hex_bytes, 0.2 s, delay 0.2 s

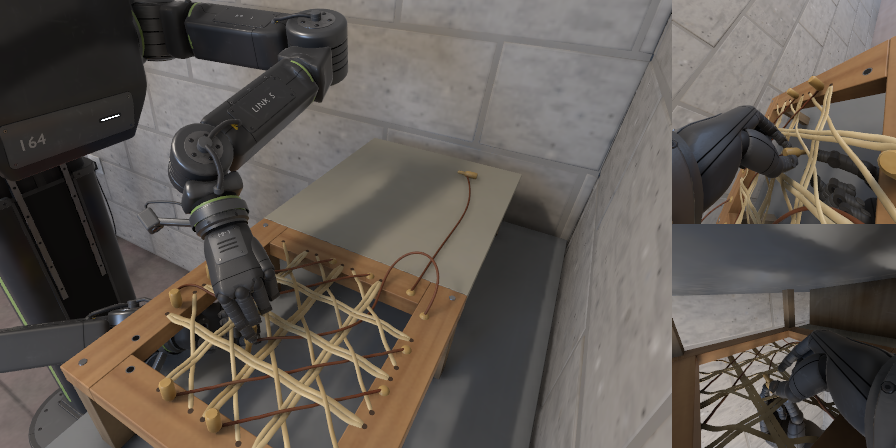R -101 399 329, 52 -62 -59, 85 29 44, 7, tips 13 25 105, 13 54 106, 6 36 62, -9 34 55, -18 33 50. L -86 361 315, 26 96 -13, -33 21 92, 3, tips 13 -27 104, 13 -49 106, 5 -38 53, -9 -35 47, -18 -35 43. Base. Camera 1261, 2 56 83, 100 -3 0

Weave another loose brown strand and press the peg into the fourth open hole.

800800800800800800E82800800800800800800800800800800800800800800800800800800800800800FFF800800800800800800800800800800800800800800800800800800
